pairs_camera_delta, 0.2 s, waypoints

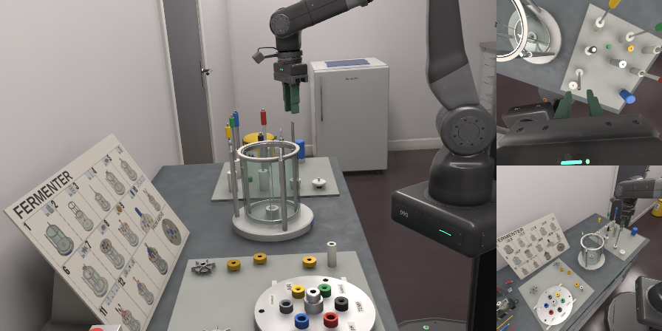R 119 -157 1252, 8 94 32, -38 -27 88, 28. Base. Camera 512, -8 -94 -32

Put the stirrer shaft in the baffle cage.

position x=+3 y=+32 z=+11 | base forward=+0 left=+0 turn_left=+0.0
